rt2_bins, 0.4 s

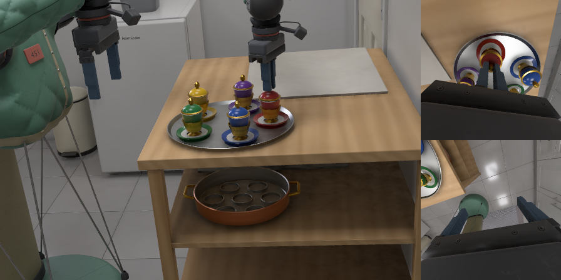R 513 -431 243, 0 0 -100, 0 -100 0, 110. L 794 -73 108, 0 0 -100, -34 -94 0, 12. Base. Camera 973 -1500 594, -21 89 -40, 98 19 -9

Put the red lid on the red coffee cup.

0 128 128 128 128 128 128 0 128 128 125 128 128 128 255 128 128 128
